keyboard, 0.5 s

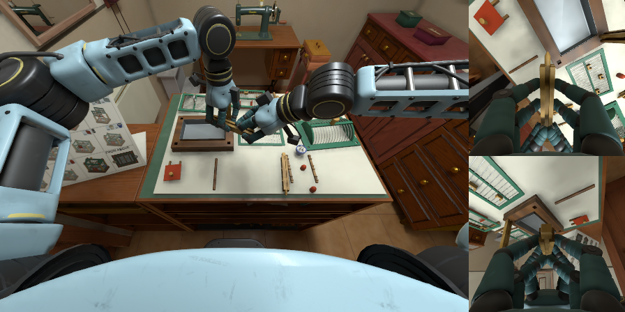R 27 324 302, -59 74 34, -51 -1 -86, 13, tips 18 -14 130, 19 15 130, -19 5 130, -19 -5 130. L -28 340 334, 4 100 -3, 51 0 86, 12, tips 19 14 130, 19 -14 131, -19 -14 131, -19 14 130. Base. Head 0 57. Camera 540, 0 84 54, 100 0 0

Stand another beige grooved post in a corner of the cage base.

R> d5 r7 s4 z7 thumb 0 -18 5 index 0 28 11 middle 0 25 13 ring 0 -25 12 L> x12 thumb 0 -2 -2 index 0 2 -3 middle 0 2 -3 ring 0 -1 -3
